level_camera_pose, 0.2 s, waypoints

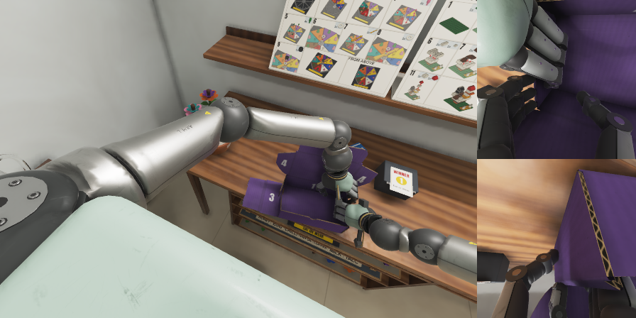R 398 698 282, 9 77 63, -100 4 8, 3, tips 0 -4 142, 23 21 147, 0 17 146, -23 14 145. L 360 662 315, 36 93 -5, -89 36 27, 61, tips 0 40 145, 23 -39 147, 0 -39 147, -23 -38 146. Base. Camera 1501, 0 81 58, 100 0 0
R599675321509577563400504508003t500500500i500500500m500500500r500500500 L590666329536593495411536527061t500500500i500500500m500500500r500500500 B500500500

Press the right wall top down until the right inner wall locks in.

R600675320510577563401505509000t500520487i500484495m500486495r500490496 L589667329536593495411536527059t500500499i500504500m500502499r500501500
